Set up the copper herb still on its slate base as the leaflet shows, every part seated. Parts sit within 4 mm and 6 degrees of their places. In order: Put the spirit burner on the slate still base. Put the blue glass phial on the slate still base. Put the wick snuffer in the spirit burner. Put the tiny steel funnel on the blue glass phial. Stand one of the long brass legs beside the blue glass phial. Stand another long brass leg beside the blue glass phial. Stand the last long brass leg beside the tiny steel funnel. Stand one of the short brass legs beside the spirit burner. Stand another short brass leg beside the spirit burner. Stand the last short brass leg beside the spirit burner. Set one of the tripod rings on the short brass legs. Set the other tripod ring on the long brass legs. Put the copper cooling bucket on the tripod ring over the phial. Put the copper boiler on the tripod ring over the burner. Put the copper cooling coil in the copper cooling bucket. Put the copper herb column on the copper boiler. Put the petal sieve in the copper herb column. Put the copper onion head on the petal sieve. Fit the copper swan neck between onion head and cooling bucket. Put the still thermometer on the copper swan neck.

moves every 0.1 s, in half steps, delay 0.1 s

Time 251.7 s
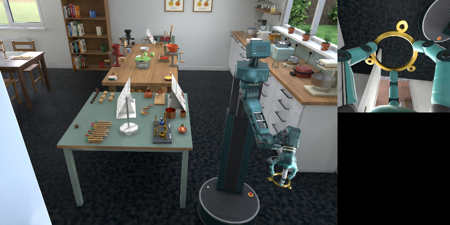C529 R655731494500600500535500594076t500456652i542524652m460523652e653719559

B470499532
R498500500 B473499529
B476500524
B480500520
B484500518
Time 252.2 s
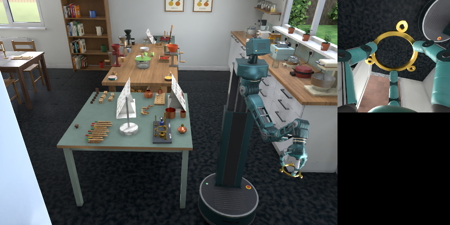C529 R673731511500600500524500597076t500456652i542524652m460523652e664719574

R497500497 B488500516
R497500497 B491500512
B494500508
hold
B496500503
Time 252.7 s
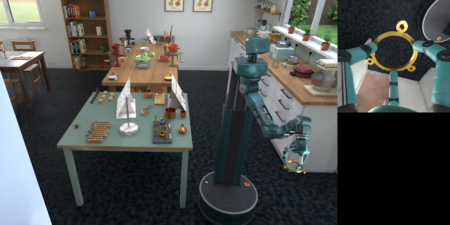C529 R679731517500600500521500598076t500456652i542524652m460523652e667719579

B491500504
B483500505
B476500505
B469500505
B462500506
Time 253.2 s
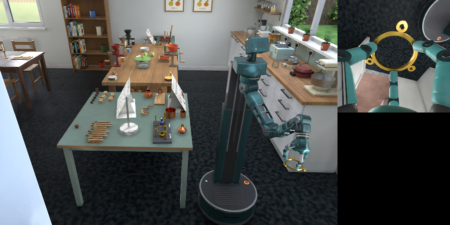C529 R683731525500600500519500598076t500456652i542524652m460523652e669719589

B456500508
B451500510
B446500511
B441500513
B436499515
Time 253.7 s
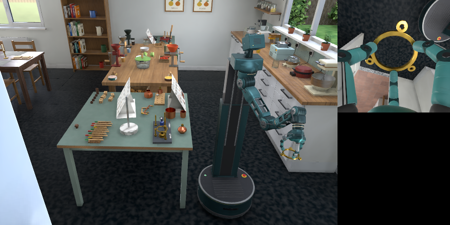C529 R688731550500600500515500599076t500456652i542524652m460523652e672719615

B432499517
B428499516
B426499516
B424499517
B423499517
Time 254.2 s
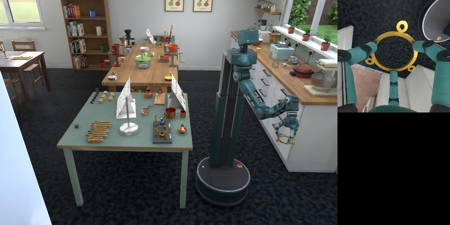C529 R696731589500600500510500600076t500456652i542524652m460523652e676719654

B422499517
B422499518
B423499518
B424499518
B426499517
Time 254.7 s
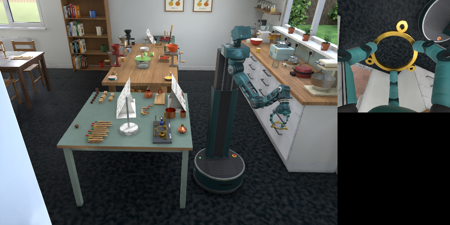C529 R701731632500600500504500600076t500456652i542524652m460523652e678719695

B429499516
B432499516
B435499515
B440499513
B445499512
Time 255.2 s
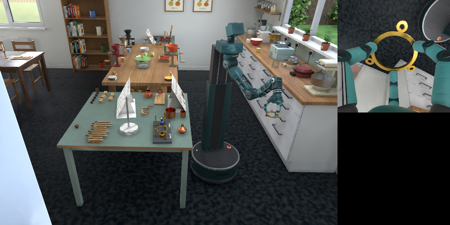C529 R704731674500600500497500600076t500456652i542524652m460523652e677719731

B450499511
B455499509
B461499508
B468499506
B475500504
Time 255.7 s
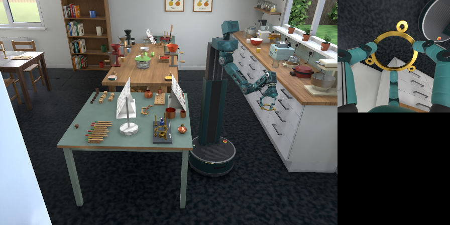C529 R705731699500600500494500600076t500456652i542524652m460523652e676719755

B482500502
B489500503
B496500502
B500500497
B503500489
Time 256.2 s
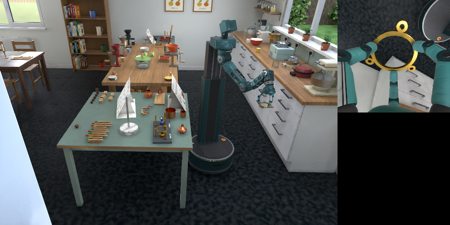C529 R704731703500600500494500600076t500456652i542524652m460523652e675719760

B505500479
B507500469
R496498499 B508499459
B510499451
B512499444
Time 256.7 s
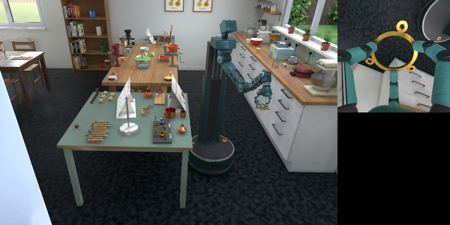C529 R687731692500600500506500600076t500456652i542524652m460523652e666719751

B513499438
R498500500 B514499431
R496498499 B515499425
B516498421
B517498417
